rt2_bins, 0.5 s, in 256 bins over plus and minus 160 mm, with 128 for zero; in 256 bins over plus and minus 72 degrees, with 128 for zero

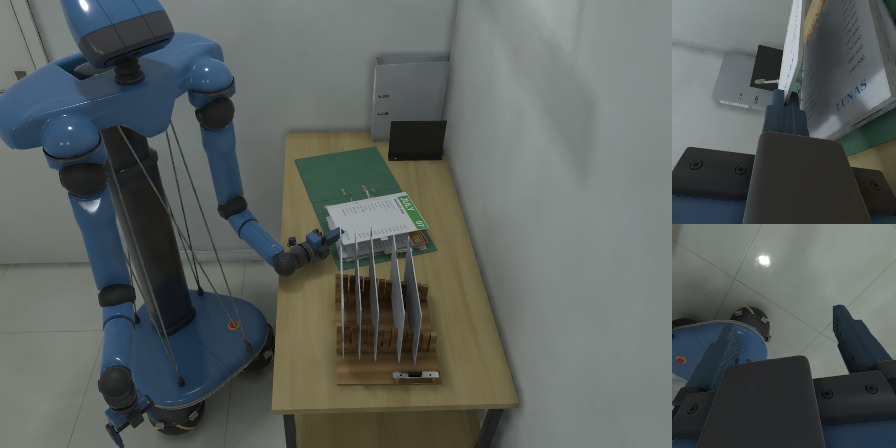R 459 -443 713, 0 0 -100, 0 -100 0, 94. L 442 379 856, 11 99 -1, 4 -1 -100, 2. Base. Camera 1364 -660 2155, -50 55 -67, 74 67 1

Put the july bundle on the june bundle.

0 128 128 128 128 128 128 0 127 128 111 120 115 128 255 128 128 128
